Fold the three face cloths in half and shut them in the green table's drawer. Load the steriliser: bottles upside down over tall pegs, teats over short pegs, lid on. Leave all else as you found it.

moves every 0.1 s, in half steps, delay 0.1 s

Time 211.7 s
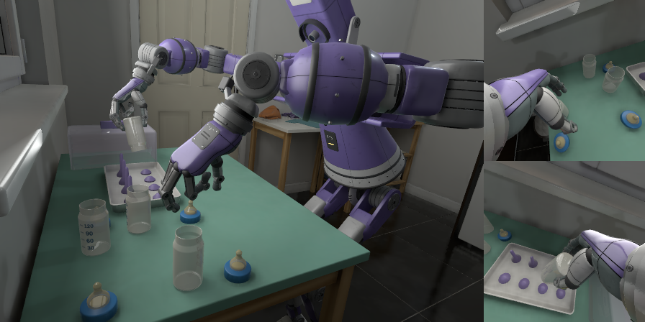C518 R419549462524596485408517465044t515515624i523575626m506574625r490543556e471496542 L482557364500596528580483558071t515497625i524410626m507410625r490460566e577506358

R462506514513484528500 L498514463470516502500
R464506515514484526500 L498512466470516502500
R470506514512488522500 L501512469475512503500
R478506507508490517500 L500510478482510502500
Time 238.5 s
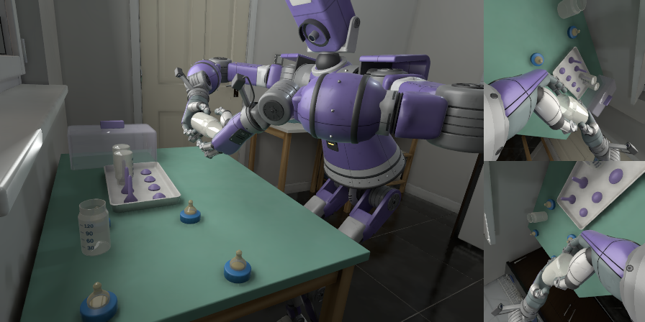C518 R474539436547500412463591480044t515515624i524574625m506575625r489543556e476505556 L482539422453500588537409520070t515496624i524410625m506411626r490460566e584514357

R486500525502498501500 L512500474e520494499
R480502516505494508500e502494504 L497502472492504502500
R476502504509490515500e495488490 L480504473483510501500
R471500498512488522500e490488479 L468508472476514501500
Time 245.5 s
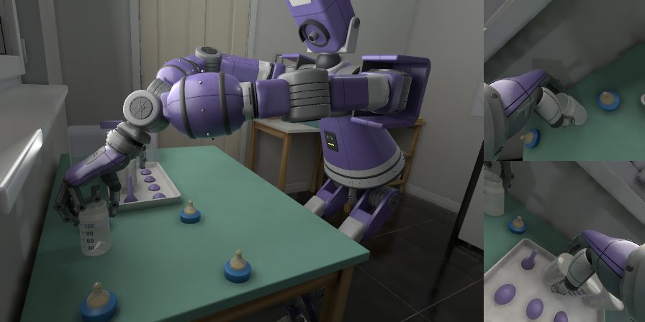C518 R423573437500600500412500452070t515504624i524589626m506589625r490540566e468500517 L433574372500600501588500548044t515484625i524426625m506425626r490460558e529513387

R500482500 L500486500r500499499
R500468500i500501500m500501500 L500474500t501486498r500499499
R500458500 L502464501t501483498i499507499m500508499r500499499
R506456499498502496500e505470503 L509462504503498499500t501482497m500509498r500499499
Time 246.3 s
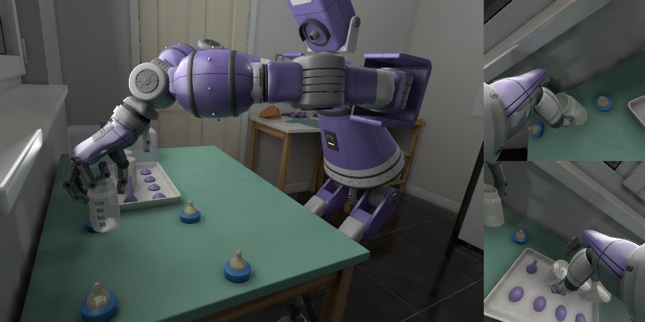C518 R427559436510599494410506458072t515503624i524590626m506590625r490540566e469493519 L438562375500599512585494553044t515484624i524426626m507424626r490457556e533507382

R527470503486516474500 L538466522531484496500t501486498i499506499
R526476507486516474500 L537468524531484496500m500507498
R526482507484516473500 L535474527530484498500t500487498
R525486509485516471500 L534480529530484498500
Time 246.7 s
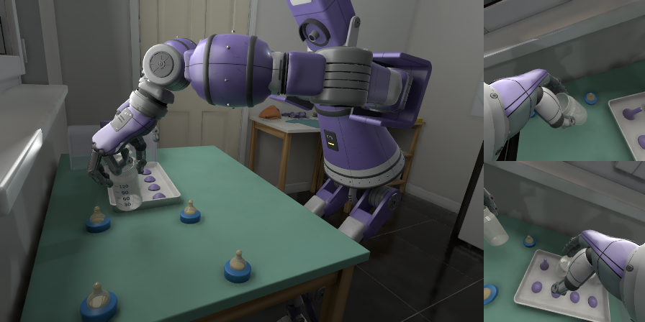C518 R434553437528594480408520468072t515503624i524590626m506590625r490540566e469492524 L446555380499594534577479560044t515484624i524426625m507424626r490457556e540504375

R524490511487516472500 L532486528531486496500e527494480
R524490511486516474500 L529488529531484496500e529498481
R526492512486516474500 L529488529531484496500e529502481
R526492512484516473500 L530490531531484496500
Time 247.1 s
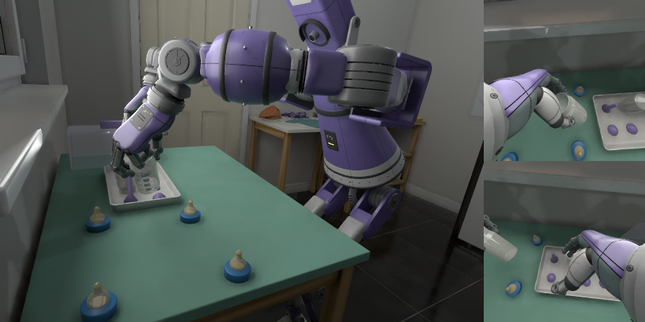C518 R440550438542584466410536476072t515503624i524590626m506590625r490540566e469494530 L452551388495584554569464563044t515484624i524426625m507424625r490457556e547503370

R526490512484516473500 L530488531532484499500
R527492513487516472500 L531490530532484499500
R526490512487516472500 L533490531531484496500t502486498
R527492510484516473500e506508530 L530492531531486496500
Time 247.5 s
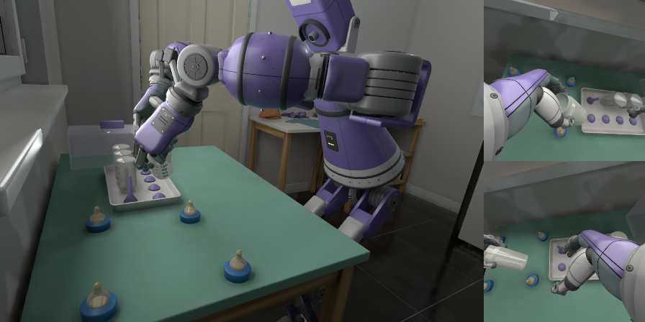C518 R446548440553570452416551482072t515503624i524590626m506590625r490540566e470497538 L459548395488569571561449561044t515484624i524426625m507424625r490457556e554505365

R527492510484516473500 L530492531530486498500
R527492513484516473500 L531492532530484498500
R528492511486516474500 L531492532530484498500
R528492511486514474500 L530490531530484498500
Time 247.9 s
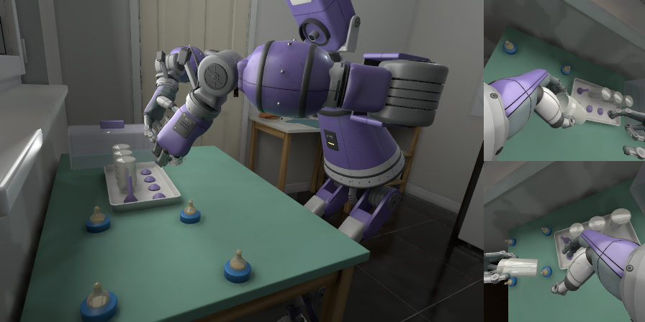C518 R452545442558552437426565485072t515503624i524590626m506590625r490540566e472499545 L465546403480552583553435554044t516484624i524426625m507425625r490457556e562507362

R527494510486514474500 L530490531531484496500
R528494511485516471500 L531492532533484497500
R528492511485516471500 L532492535532486499500
R528492511486516474500 L530490534530486498500
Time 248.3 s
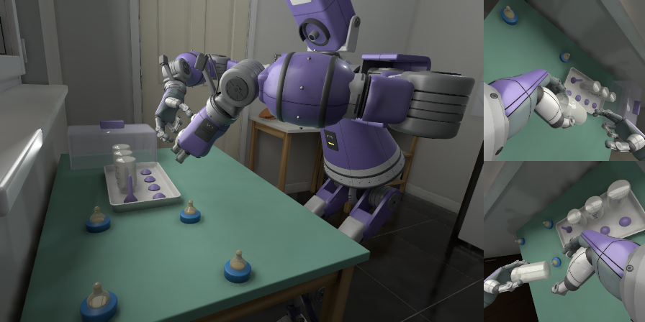C518 R458543444559532426439578485072t515503624i524590626m506590625r490540566e474503552 L472543410469532590545422544044t516484624i524426625m507425625r490457556e570510359

R528492511486516474500 L530492534530484498500
R528492511484516473500 L531492532530484498500e539502492
R528494511484516473500e519510534 L530492531530484498500
R525494509486514477500 L526492529527486499500
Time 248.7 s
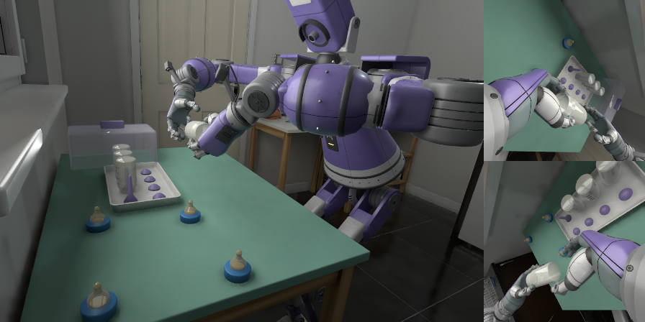C518 R464540446553512416454587483072t515503624i524590626m506590625r490540566e478506560 L478540418459512590540413530044t516484624i524426625m507425625r490457556e578512357

R522494507490510482500 L523494527523490498500
R519498496494506487500 L515496517514494500500
R519498479 L507498507
R522500466 L502500501t500486498
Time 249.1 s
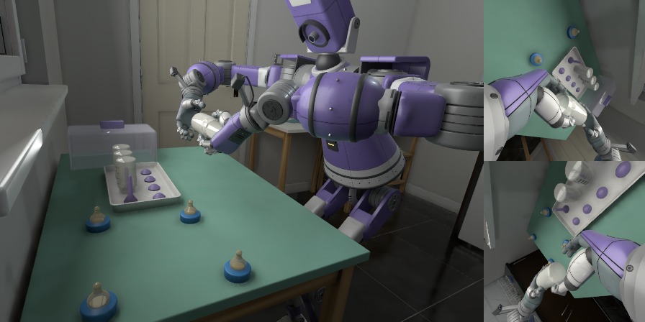C518 R469539446548500412463591480072t515503624i524590626m506590625r490540566e481507564 L482538423452500588538410520044t516484624i524426625m507425625r490457556e583513357

R521500464
R516500468
R516500472
R512500477
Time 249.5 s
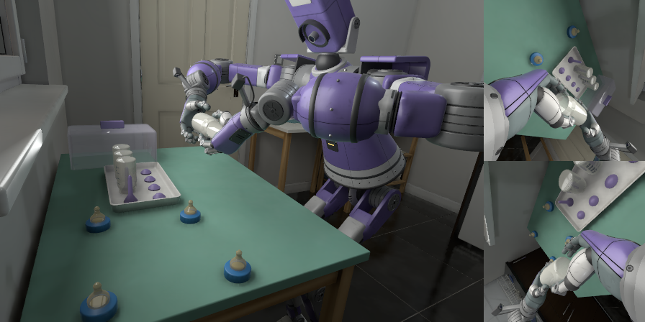C518 R473539438548500412463591480072t515503624i524590626m506590625r490540566e477506559 L482539423452500588538410520044t515484624i524426625m507425625r490457556e584513357

R508500484
R505500492
hold
R500500500
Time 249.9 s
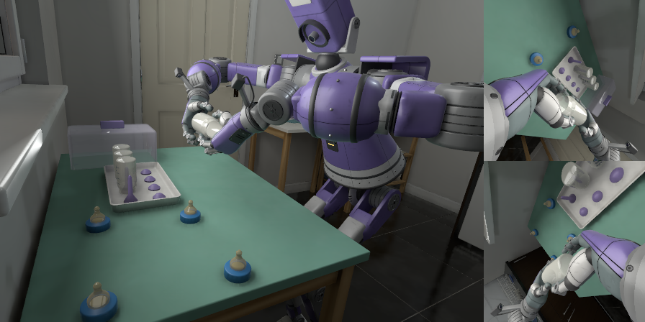C518 R475539435548500412463591480072t515503624i524590626m506590625r490540566e476505555 L482539423452500588538410520044t515484624i524426625m507425625r490457556e584513357

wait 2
Rt500506500i500496500m500494500
Rt500511500i500490500m500489500
Rt500512500i500489500m500488500
Rt500511500i500489500m500489500
Rt500503500i500495500m500495500
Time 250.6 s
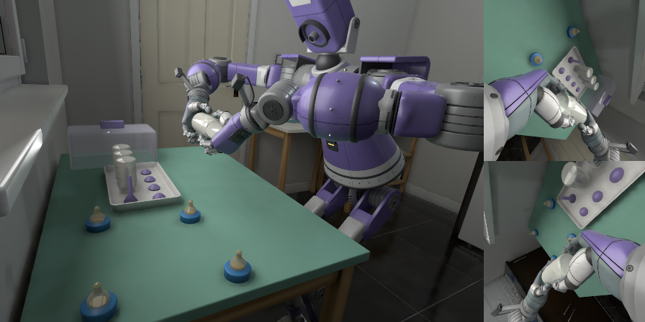C518 R475539435548500412463591480053t515513624i524581626m506580625r490540566e476505555 L482539423452500588538410520044t515484624i524426625m507425625r490457556e584513357

Rt500499500i500499500m500499500
Rt501510498i500496499m500495498r500500499
Rt502523496i499490498m500489497r500500497
Rt502530493i499486497m499486496
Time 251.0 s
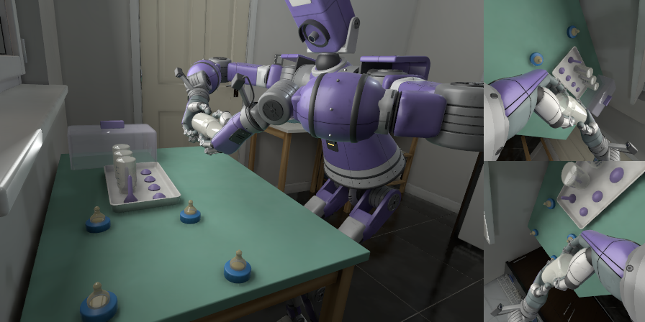C518 R475539435548500412463591480047t515515624i524576626m506576625r490540565e476505555 L482539423452500588538410520044t515484624i524426625m507424625r490457556e584513357

Rt501527494i499489498r500500497
Ri499487498m499485496r500500497
Rt501523495i499489498m500486497
Rt501521496i499490498m500488497r500500497
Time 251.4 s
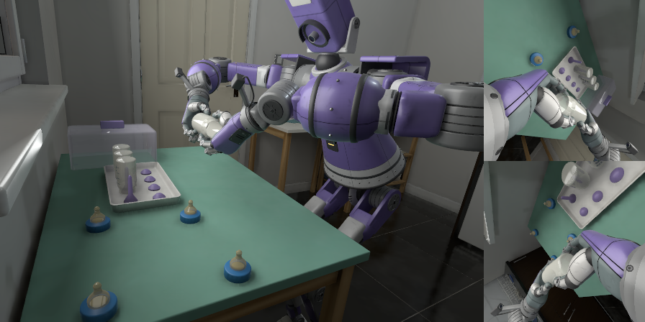C518 R475539435548500412463591480043t515517624i524574625m506576625r490540562e476505555 L482539423452500588538410520044t515484624i524426625m507424625r490457556e584513357

Rt501518497i499492499m500490498
Rt501515498i499494499m500491498r500501497
Rt500512498i499495499m500493498 Lt500493499i500503499m500504499
Rt500511498i499496499r500501498 Lt500499500i500500501m500501500
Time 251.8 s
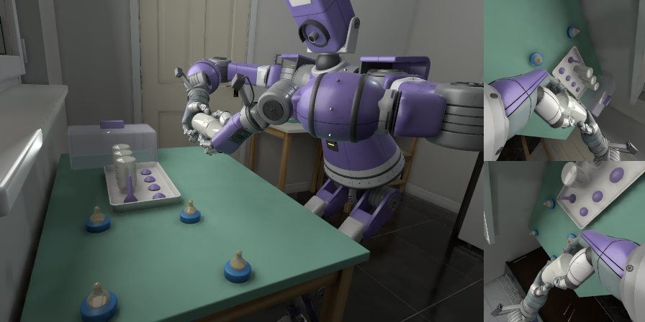C518 R475539435548500412463591480044t515516624i524574625m506575626r490541558e476505555 L482539423452500588538410520044t515484624i524426625m507424625r490457556e584513357

Rr500501499 Lt500501500i500499500m500499500
Rt500513498 Lt500501500i500498500m500498500
Rt501516498i500495499m500492498r500501499 Lt500502500m500498500
Rt501518497i500493499m500491498 Lt500503500i500497500m500497500
Lt500508500i500491500m500492500r500501504
Lt500509500i500488500m500489500r500503506
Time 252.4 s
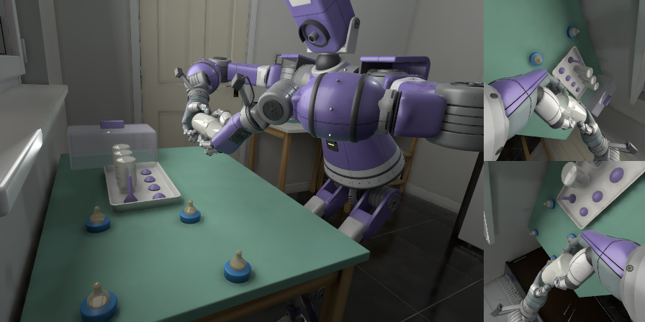C518 R475539435548500412463591480044t515516624i524574625m506575625r490543556e476505555 L482539423452500588538410520052t515488624i524422626m507421626r490457556e584513357

Rt501516498 Lr500503507
Lt500503500r500501506
Lr500500504
Rt501514498i499494499m500492498 Lr500499503
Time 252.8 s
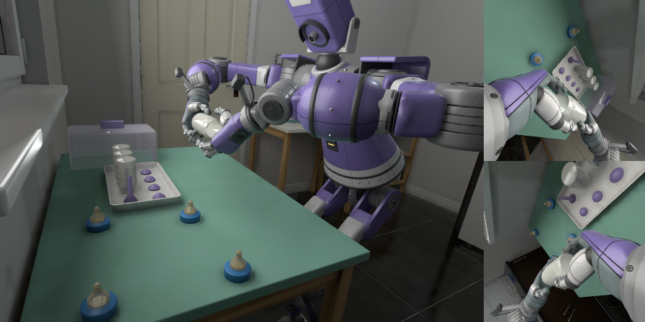C518 R475539435548500412463591480044t515516624i524574625m506575626r490543556e476505555 L482539423452500588538410520070t515496625i524411626m507411626r490460564e584513357

Ri499495499
Lr500500501
hold
Rt500513498
hold
R498500503 L502500497
R493500510 L505500489
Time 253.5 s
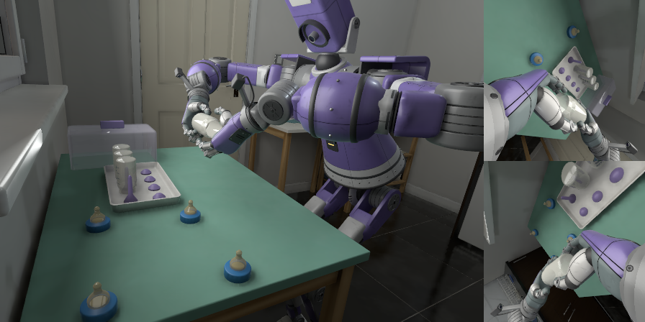C518 R475539435548500412463591480044t515516624i524574625m506575626r490543556e476505555 L482539423452500588538410520070t515496625i524411626m507411626r490460566e584513357

R491500518 L509500482
R488500523t501514498 L512500477
R484500518502498504500 L513504473496502499500t500498500i499500500m500501500
R482500502506494513500 L512508470486506500500t500494500i499503500m500503499r500500499
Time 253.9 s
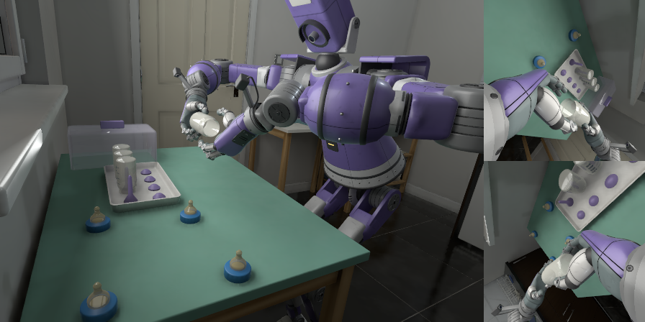C518 R472539440548500412463591480044t515516624i524574625m506575626r490543556e477506559 L484539418452500588538410521070t515496625i524411626m507411626r490460566e587514357

R479502491511488519500 L509510468476510504500t500499500i499500500m500501500r500500499
R477502488514484523500e485480469 L508510465469512504500t500493500i500504500m500504500
R473502487514484526500e484476466 L510512463466512504500t500499500i500501500m500502500r500500501
R474502485514484526500 L511514464466512504500t500497500
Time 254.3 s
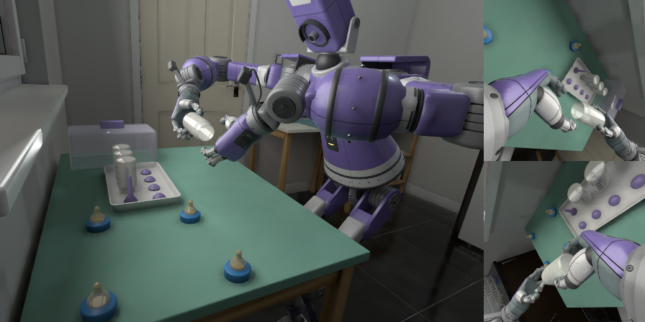C518 R468540438555515418451586483044t515516624i524574625m506575626r490543556e475504555 L487541411459517590541416535062t515491625i523413626m507414625r490460565e590513356

R474502485514484526500 L512514463466512504500t501491500i500504500m500505500r500500498
R474500485514484526500 L512512460465514503500t500499500i501500500m500501500r500499500
R474502485516484527500 L511512462465514503500t500494500i500504500m500504500r500500499
R475502484515484529500 L512514463466512504500t500504500i500502500m499500500r500500501
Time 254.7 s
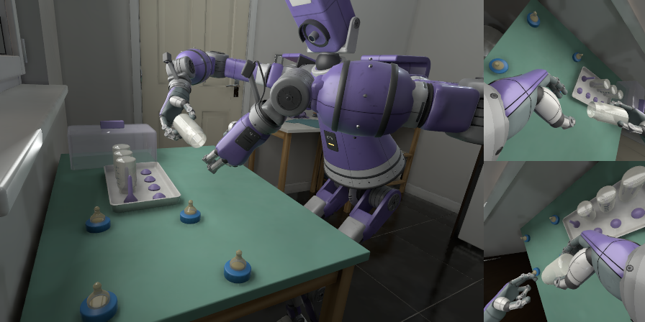C518 R462541435560535428437576485044t515516624i524574625m506575626r490543556e472500547 L490545402467539586548428551055t515486625i524415626m507417625r490459565e591511356

R475502484513484528500 L514514464466512504500t500501500i500500499
R477502485514486526500 L513514465466514504500i500502500m500501500r500500501
R477502485514486526500 L511514464466514504500t500499500i500501500m500501500
R475502484516484527500 L512514463465512503500t500494499i500503500m500503499r500500499
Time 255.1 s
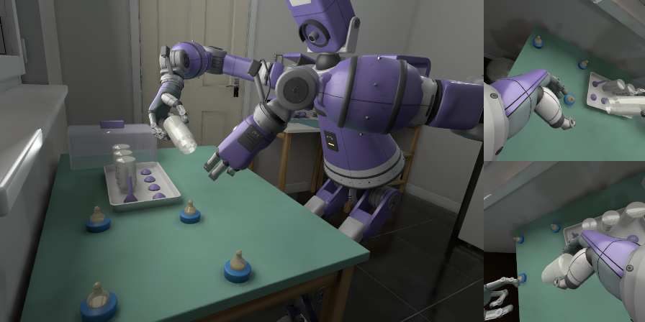C518 R457542433558554440425564484044t515516624i524574625m506575626r490543556e470497539 L493549394474558577556444561054t515487625i524418625m506418625r490460566e593510356

R475504484516484527500 L514514464465512503500t500498500m500502500r500501500
R477504485515484529500 L511514464466512504500t500496500i500503500m500502500r500501500
R477502485515484529500e501476462 L511516464466514504500t500490499i500506500m500506500r500500498e513492502
R477502485514484526500 L513516465466514504500t500501500i500500501m500500501r500499500
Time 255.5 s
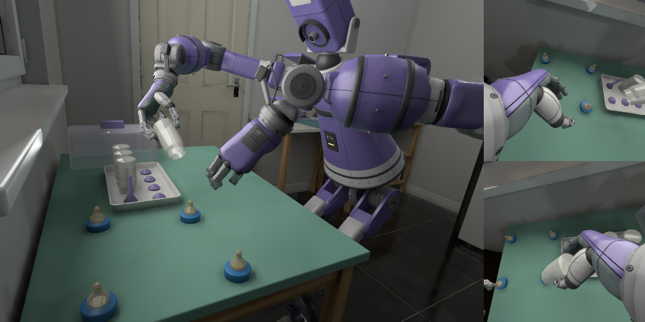C518 R451544430552572454415549481044t515516624i524574625m506575626r490543556e469493530 L495553385478576561564464568047t515483624i524421625m506421625r490460566e596510357

R477504485514484526500 L515514467466512504500t500494499i500504500m500504500r500499500
R477504485514484526500 L515516467465512503500t500503500i500502500m500501500r500500502
R479502484514486526500 L513516465466512504500i500502499m500501499
R479504484514486526500 L513516465466512504500t500497500i500503500m500503500r500500499
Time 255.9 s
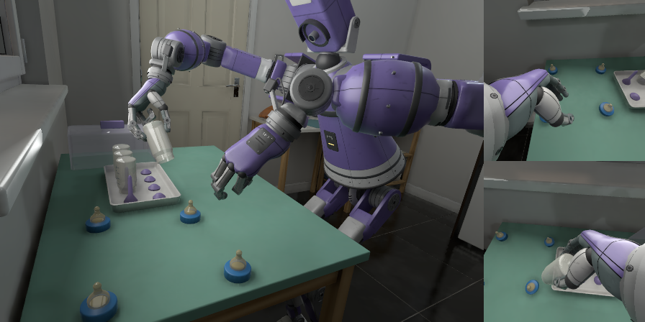C518 R446545427541585469410534474044t515516624i524574625m506575626r490543556e469489522 L499557377481589541571484568039t515479624i524425625m506424625r490460566e599509357

R478504486513484528500 L515516467466512504500t500499500m500502500r499500500
R478506486513484528500 L513518468467514503500t500497500i500502500r500500499
R477508485516484527500 L511522469467514503500t501490498i499506499m500505499r500500498
R475512486516484527500 L511526469466512504500t500501500i500501500m501500500r501500501
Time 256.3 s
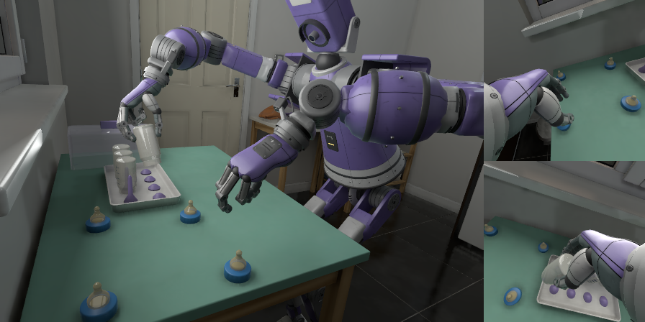C518 R440546424526595483408519466044t515516624i524574625m506575626r490543556e470487515 L501561369481596519578503562036t515478624i524427625m506426625r490460565e603510357

R476514489514484526500 L509530475466512504500t500495499i500504499m500503499r501500500
R475516491514484526500 L508534481466512504500t499503502i501500501m500501501r500500502
R477518492511486524500 L507538485471512505500t500499500i500501500m500501500r499500500
R480518494509490520500 L506538487476510504500t500493499i500504500m500504500r499500498
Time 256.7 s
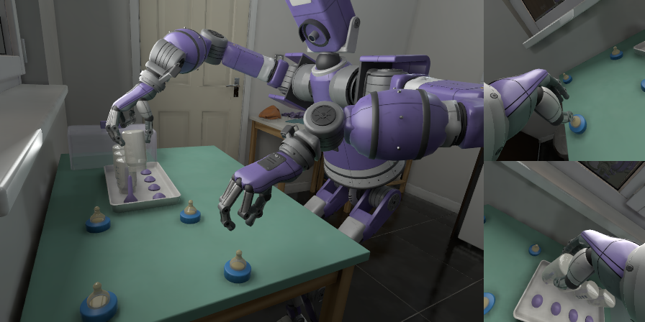C518 R434550422508600496410505456044t515516624i524574625m506575626r490543556e471487508 L503568362479598496583520551029t515474624i524431625m506429625r490460566e606512358

R486512496507494512500 L501526491484506502500t500499500i500501500m500501500r500500501
R492506497504496505500 L501514496t500503501r500500501
Li500498500
hold
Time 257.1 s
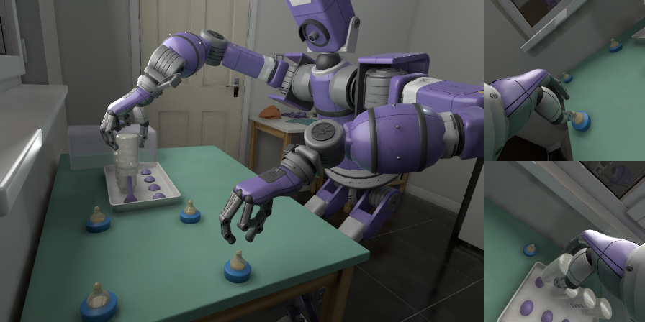C518 R431552422500600500412500452044t515516624i524574625m506575626r490543556e471488505 L504573360477597488585526546027t515474624i524432625m506431625r490460566e607514358

R502500501 Li500499500
hold
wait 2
R501500503
hold
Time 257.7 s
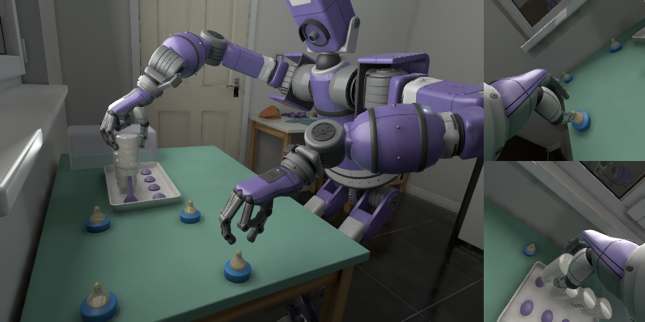C518 R431552422500600500412500452044t515516624i524574625m506575626r490543556e471488505 L504573360477597488585526546030t515476625i524431625m506431625r490460566e607514358

R500500500
hold
R500502500
R500514500 L500508500
R500530500e499508494 L500514500
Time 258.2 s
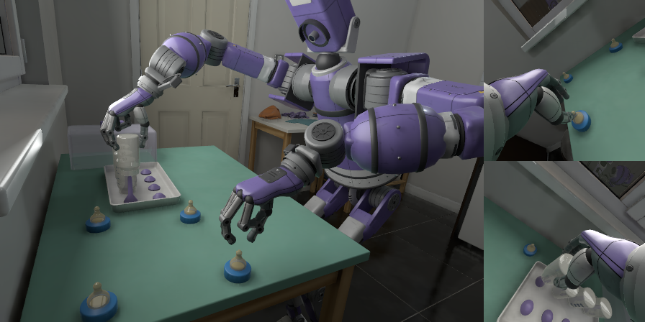C518 R431552422500600500412500452044t515516624i524574625m506575626r490543556e471488506 L504573360477597488585526546030t515476625i524431625m506431625r490460566e607514358

R500542500e498512492 L500520500
R500546500 L500524500
R500550500 L500524500
R499548502 L500522500
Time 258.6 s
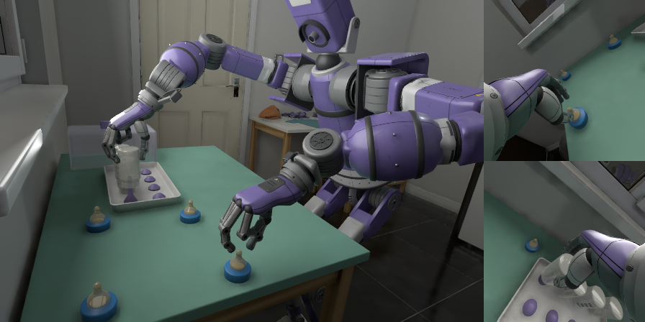C518 R431562422500600500412500452044t515516624i524574625m506575626r490543556e471491504 L504578360477597488585526546030t515476625i524431625m506431625r490460566e606516358

R500540500 L500520500
R500532500 L500516500e494498498
R500522500
R502518501
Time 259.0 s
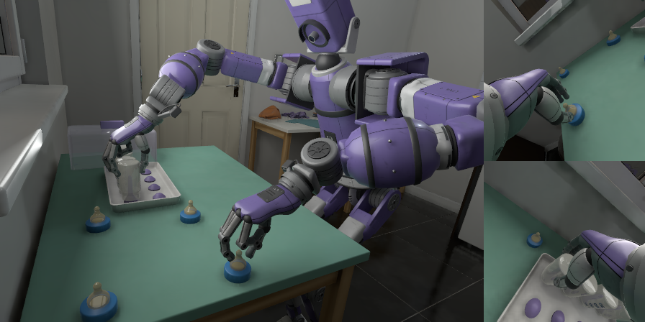C518 R431570422500600500412500452044t515516624i524574625m506575626r490543556e470496503 L504582360477597488585526546030t515476625i524431625m506431625r490460566e605517358

R500514500 L500500500
R500508500
R500504500
hold
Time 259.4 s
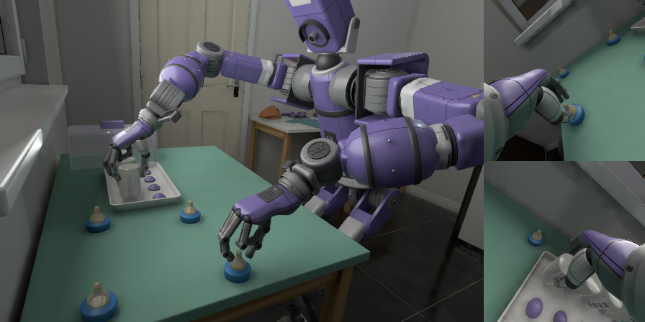C518 R431572422500600500412500452044t515516624i524574625m506575626r490543556e470497503 L504582360477597488585526546030t515476625i524431625m506431625r490460566e604516358

hold
Rt500507499i499497500m500496499
Rt499500500i500499500m500499500
Rt500499500i500501500m500501500
Rt500499500i500502500m500502500
Rt500499500i500503500m500503500
Rt500498500i500503500m500503500
Rt500492500i500509500m500508500r500499504
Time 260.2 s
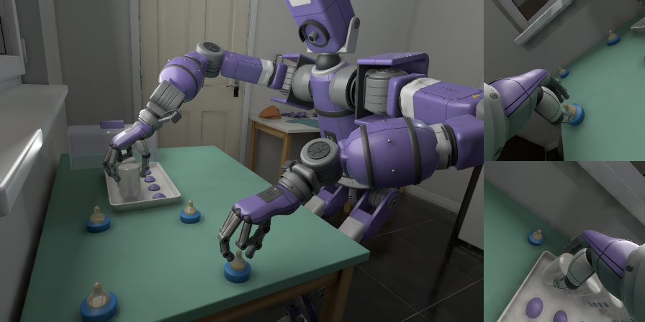C518 R431573422500600500412500452049t515513624i524576625m506578626r490543556e470497503 L504582360477597488585526546030t515476625i524431625m506431625r490460566e604516358

Rt500490500i500512500m500511500r500498506
Rt500493500r500498508
hold
Rr500500504
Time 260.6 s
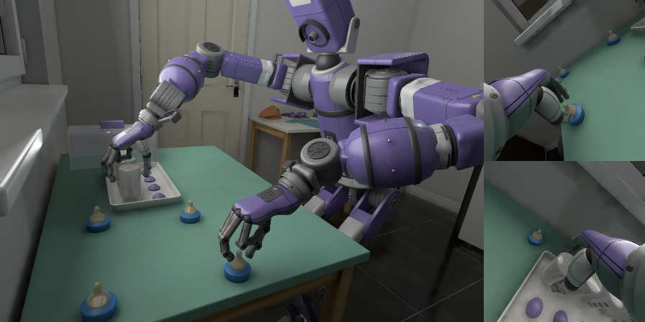C518 R431573422500600500412500452068t515505624i524588625m507588626r490541562e470497503 L504582360477597488585526546030t515476625i524431625m506431625r490460566e604516358

Rr500500502
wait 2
Lt500494500i500504500m500504500
hold
Lt500494500i500505500m500504500
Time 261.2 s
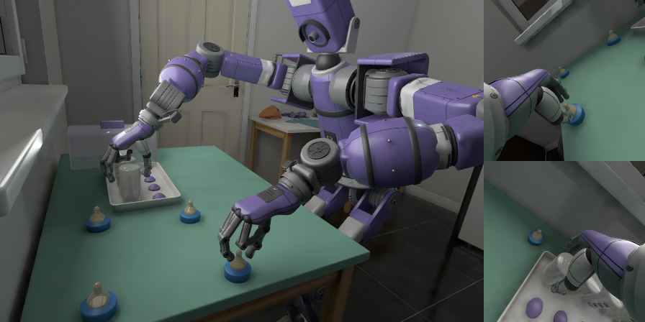C518 R431573422500600500412500452070t515504624i524589625m507589626r490540565e470497503 L504582360477597488585526546028t515475625i524431625m506431625r490460566e604516358

Lt500495500i500505500m500504500
Lt500495500i500505500m500504500
Lt500495500i500505500m500504500
Lt500495500i500505500m500504500
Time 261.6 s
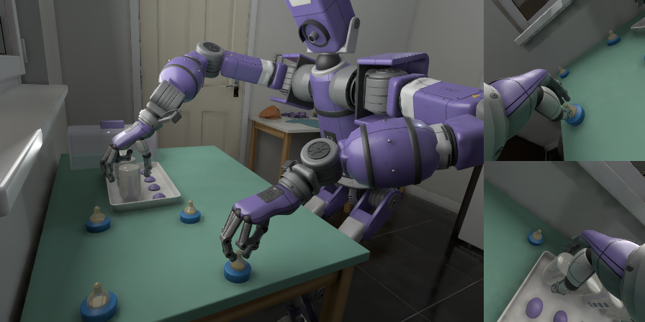C518 R431573422500600500412500452070t515504624i524589625m507589626r490540565e470497503 L504582360477597488585526546015t515467625i524438625m506437625r490460566e604516358

Lt499495500i500505500m500504500
Lt499495500i500505500m500504500
Li500505500m500505500
Lt500497499i500501500m500501500
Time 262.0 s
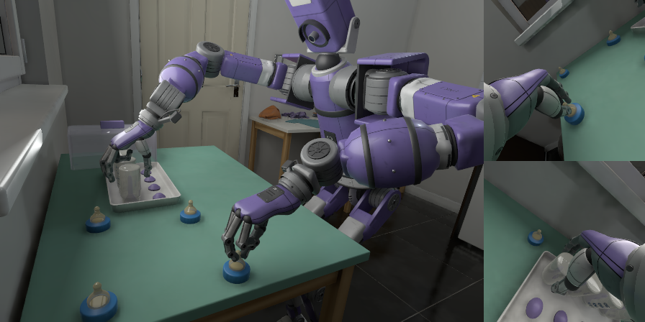C518 R431573422500600500412500452070t515504624i524589625m507589626r490540565e470497503 L504582360477597488585526546005t515463625i524443626m506441625r490460566e604516358

Lt501493497i499502498m500502498r500500499
Lt501488496i499503498m500504497r500500497
Lt501487495i499505498m500506497
Lt501489496r500500497
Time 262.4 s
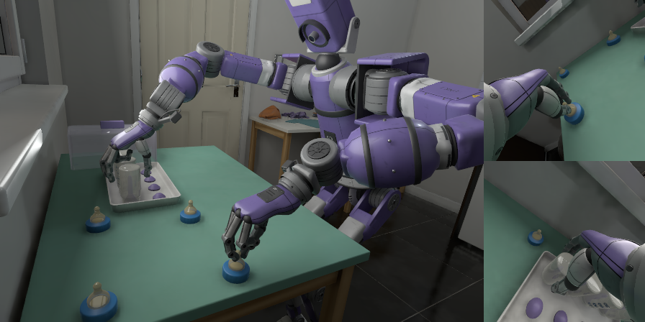C518 R431573422500600500412500452070t515504624i524589625m507589626r490540565e470497503 L504582360477597488585526546003t515461624i524444625m506441625r490460565e604516358

Lr500500497
hold
Lr500500497
hold
R500494500 L500498500r500499497
R500482500 L500492500
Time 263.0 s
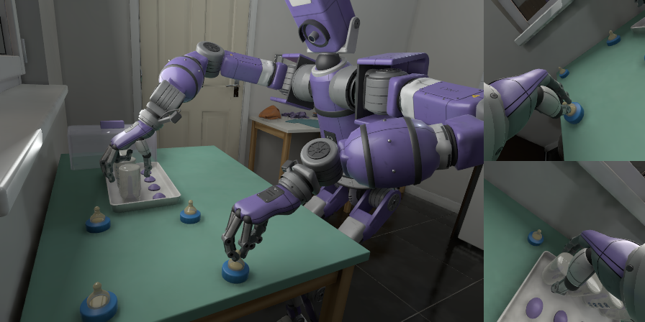C518 R431573422500600500412500452070t515504624i524589625m507589626r490540565e470497503 L504582360477597488585526546002t516460624i524445625m507441625r490460560e604516358

R500468500 L500484500
R500454500 L500480500r500499498
R511456498t500502500i500499500m500499500 L500476500
R527466491499498502500t500508500i500496500m500496499r500500499 L500470500
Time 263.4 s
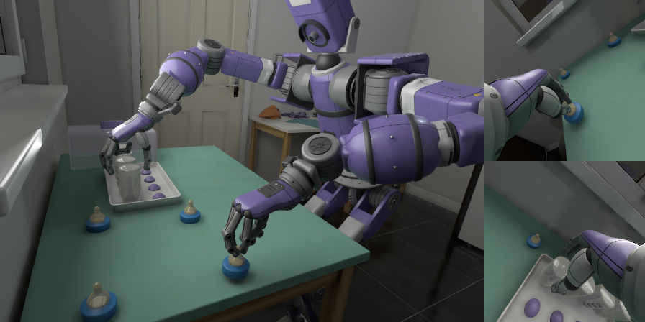C518 R431566422500600500412500452070t515504624i524589625m507589626r490540565e470494504 L504579360477597488585526546002t516460624i524445625m507441625r490458557e605516358

R541480488498494503500t500505500i500495500m500495500r500500501 L500470500
R548486486497492505500t500501500i500499500m500499500 L500472500
R553494484498492503500t500508500i500495500m500495500r500500499 L500476500
R560500482498492503500t500502500i500497500m500498500r499500500 L500480500
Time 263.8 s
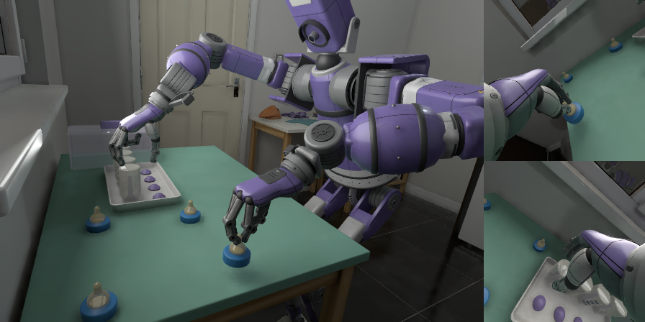C518 R439561420498600498414497449061t515509624i524585625m506586625r490540566e471490505 L504572360477597488585526546002t516460624i524445625m507441625r490458556e607514358

R560506482497492505500t500504500i500495500m500495500r500499500e506488487 L500490500
R560512482497492505500t500502500i500495500m500495500r500500501 L500496500
R559514483498492503500t500504500i500495500m500495500
R559514483498492503500i500495500m500495500
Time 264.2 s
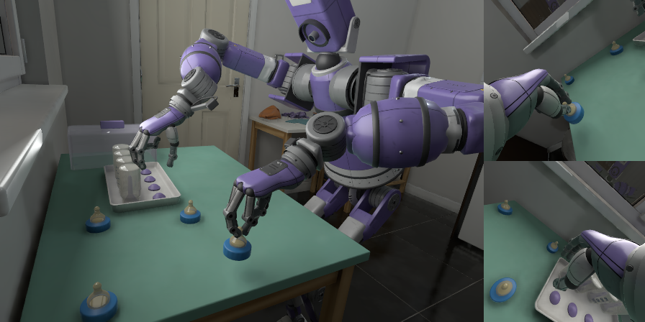C518 R452562416494600496418493444052t515513625i524580625m506581625r490540566e472488502 L504570360477597488585526546002t516460624i524445625m507441625r490458556e607513358

R560516482497492505500t500504500i500495500m500495500
R558520480495490504500t500504500i500495500m500495500
R551524483496492502500t500504500i500495500m500495500
R548528486498494503500t500504500i500496500m500495500
